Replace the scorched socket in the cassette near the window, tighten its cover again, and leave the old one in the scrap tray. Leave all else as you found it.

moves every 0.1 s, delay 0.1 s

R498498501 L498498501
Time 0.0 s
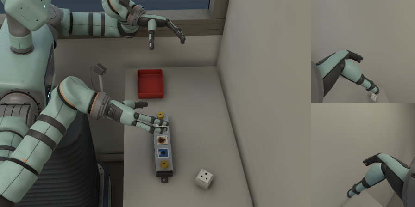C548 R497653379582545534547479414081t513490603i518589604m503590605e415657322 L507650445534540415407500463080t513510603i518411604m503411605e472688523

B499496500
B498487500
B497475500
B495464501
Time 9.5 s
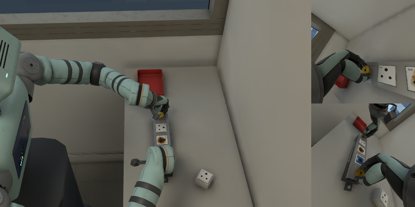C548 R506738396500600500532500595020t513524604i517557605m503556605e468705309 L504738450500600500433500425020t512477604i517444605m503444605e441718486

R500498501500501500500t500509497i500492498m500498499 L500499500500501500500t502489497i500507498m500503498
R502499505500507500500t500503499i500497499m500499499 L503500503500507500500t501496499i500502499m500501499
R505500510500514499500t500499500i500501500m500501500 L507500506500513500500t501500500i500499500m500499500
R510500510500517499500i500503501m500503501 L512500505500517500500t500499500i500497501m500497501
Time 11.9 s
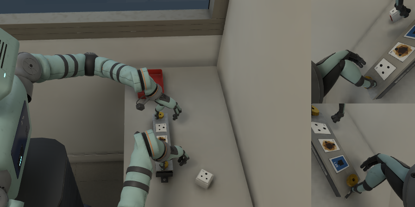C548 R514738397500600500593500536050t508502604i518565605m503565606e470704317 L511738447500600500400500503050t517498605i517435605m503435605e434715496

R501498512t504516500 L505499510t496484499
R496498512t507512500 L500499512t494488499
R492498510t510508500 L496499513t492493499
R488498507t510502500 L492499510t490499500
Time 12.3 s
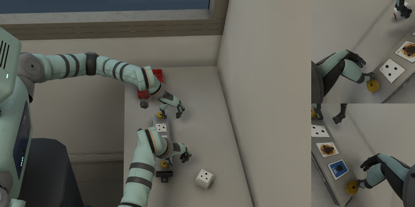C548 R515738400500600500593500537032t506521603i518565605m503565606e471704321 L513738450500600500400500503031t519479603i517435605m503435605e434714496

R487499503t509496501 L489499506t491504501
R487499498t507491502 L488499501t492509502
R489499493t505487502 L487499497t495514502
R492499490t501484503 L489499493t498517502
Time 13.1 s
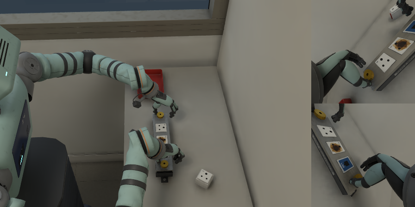C548 R510738398500600500593500536045t522508604i518565605m503565606e470705317 L508738450500600500400500503046t505493604i517435605m503435605e431714499

R511499497t490501500 L509499494t509497501
R510499502t489506500 L510499500t506494500
R508499506t492511500 L509499503t503491500
Rt497513500 L506499503t500488500
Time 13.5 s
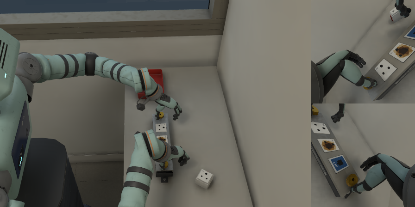C548 R514738397500600500593500536052t508501604i518565605m503565606e470704317 L511738448500600500400500503050t518498604i517435605m503435605e434714496

R501498503t502514500 Lt496487500
Rt505513500 Lt494488500
Rt507511500 Lt493491499
Rt508508500 Lt492493499
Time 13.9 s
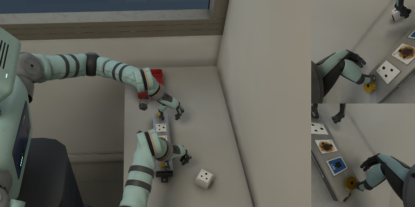C548 R516738397500600500593500536040t506513604i518565605m503565606e471704319 L513738448500600500400500503039t519486605i517435605m503435605e435714496

R498498503t508505501 Lt491496499
R498499506t508501501 L500499506t491499500
R497499510t508499501 L501499509t492502500
R495499511t508496501 L499499511t492505500
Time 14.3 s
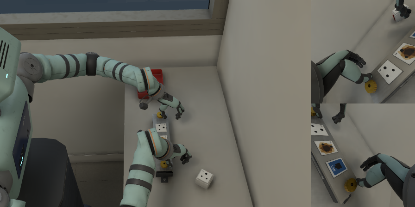C548 R516738399500600500593500537032t509521604i518565605m503565606e471704319 L513738449500600500400500502031t515479604i517435605m503435605e435714496

R491499509t508493501 L495499511t493507500
R488499505t507491501 L491499508t495509500
R487499501t505488501 L488499504t497511501
R488499496t501487501 L487498500t500512501
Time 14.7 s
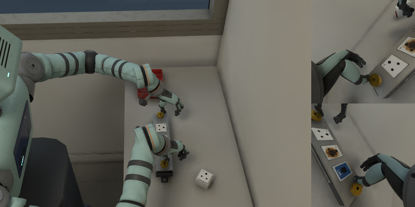C548 R513738402500600500593500536031t518522604i518565605m503565606e471704322 L512738453500600500400500503032t507480603i517435605m503435605e433713498

R490498492t498487501 L488498495t503512501
R494498489t495489500 L491498492t505508501
R498499489t494494500 L495498490t506504501
R503499491t493498500 L500499490t506501501
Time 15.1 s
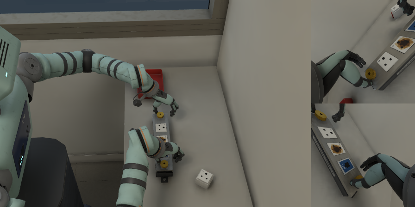C548 R510738399500600500593500536045t519508605i518565605m503565606e470705319 L508738451500600500400500503045t508493604i517435605m503435605e431714500

R506499493t493501500 L503499491t505498500
R508499495t494504500 L506498493t505495500
R510498498t494508500 L508498495t504492500
R510498502t496511500 L510498499t503489500
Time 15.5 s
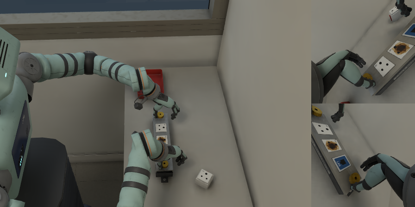C548 R512738397500600500593500536050t512502604i518565605m503565606e470705317 L509738448500600500400500503049t514497604i517435605m503435605e433714497

R508499506t499513500 L510498503t500487500
R504499510t503514500 L508499507t497486500
R500498512t506512499 L505499510t494488499
R495498512t508509500 L500499512t492491499
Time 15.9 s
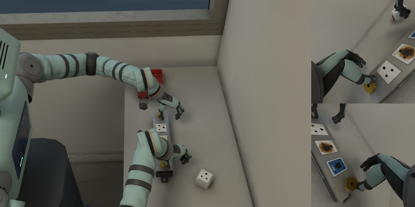C548 R516738398500600500593500536042t505510604i518565605m503565606e471704319 L513738448499600500400499503042t520489605i517435605m503435605e435714496

R491499510t509505500 L495499512t490495499
R488499506t510500501 L491498510t491501500
R486499502t509495501 L489499506t492506501
R487499498t507490502 L487499501t494511501
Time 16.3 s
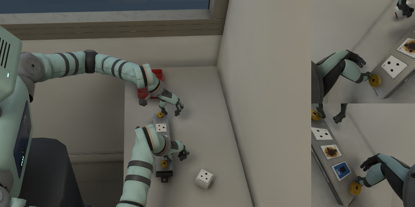C548 R514738401500600500593500537026t512527602i518565605m503565606e471704321 L512738453500600500400500502026t512474602i517435605m503435605e433713498

R489499493t504486502 L487499497t497514502
R492499490t500483502 L490499492t501515502
R497499488t496483502 L494498489t504514502
R502500488t493485501 L498498487t507510501
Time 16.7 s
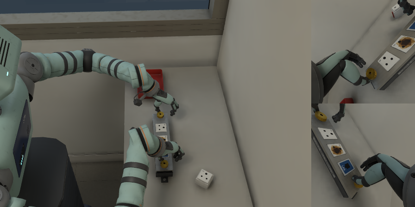C548 R510737400500600500593500536035t522517604i518565605m503565606e470705319 L508738452500600500400500503038t504486604i517435605m503435605e431713500

R506500490t492490501 L502498488t509505501
R509499494t491497500 L507499491t510500500
R511499498t490503500 L509499495t507496500
R509499503t492507500 L510499500t505492500
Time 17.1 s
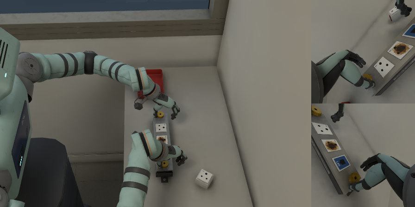C548 R512738396500600500593500536052t515501604i518565605m503565606e470705317 L509738448500600500400500503050t513498604i517435605m503435605e433714498

R507498506t495512500 L509498503t502489500
R504498509t499514500 L507498507t499487500
R501498511t504515500 L505499510t496487500
R496498512t508514500 L501499512t494489500
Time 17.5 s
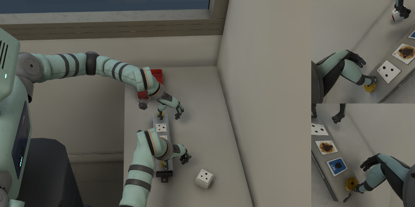C548 R516738398500600500593500537046t503507603i518565605m503565606e470704319 L513737448500600500400500503044t522492604i517435605m503435605e435714496

R493499511t511510501 L497499512t492491500
R492499508t512505501 L496499509t490496500
R494499505t513499502 Lt488501500
Rt510494502 Lt488506500
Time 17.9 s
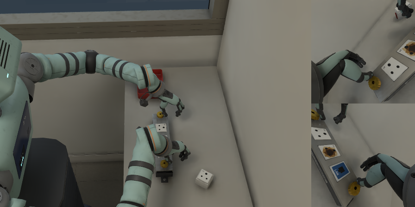C548 R515737401500600500593500537029t510524603i518565605m503565606e471704322 L513737452500600500400500502029t518477604i517435605m503435605e434713498

Rt507492501 Lt490509500
Rt503492501 Lt493511500
R498499499t501492500 L497499500t497512501
R494499499t499491500 L494499502t500512501
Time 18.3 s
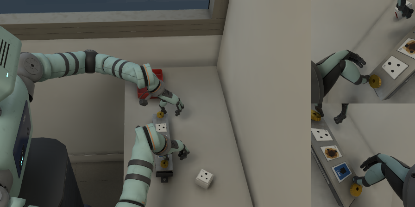C548 R514738402500600500593500537033t519519604i518565605m503565606e471704322 L513737452500600500400500503032t507480603i517435605m503435605e433713498

R489499498t497491500 L490499502t502511501
R488498495t495490501 L488498500t504511501
R490498492t493490501 L488498496t506509501
R494498489t492492500 L491498492t507505501
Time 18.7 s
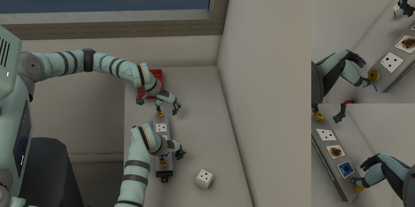C548 R511738401500600500593500536040t518512605i518565605m503565606e470705321 L509738453500600500400500503043t507490604i517435605m503435605e431713500

R499499489t493497499 L495498491t507501500
R503499491t494501499 L500499490t505498500
R505499493t496504500 L503499491t504496500
R508498496t498506500 L505498493t502494500
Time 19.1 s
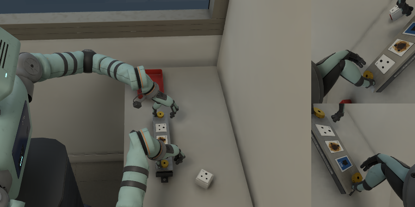C548 R511738397500600500593500536047t510505604i518565605m503565606e470705317 L508738449500600500400500503047t513495604i517435605m503435605e432713499

R509498499t500507500 L508498495t502492500
R508499503t503507500 L510498499t501490500
R507499506t505507500 L509498503t499488500
R503498509t507507501 L507499507t496491500
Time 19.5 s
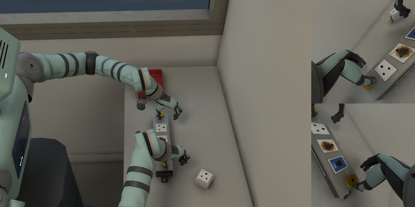C548 R515738397500600500593500537042t507510604i518565605m503565606e470705318 L512737447499600500400499503042t518490604i517435605m503435605e435713497

R499498511t508505501 L504499510t494495500e498502499
R494498511t508501501 L499498512t493499500
R490498508t507498501 L495498510t494502500
R488499504t505495501 L491499507t495505500
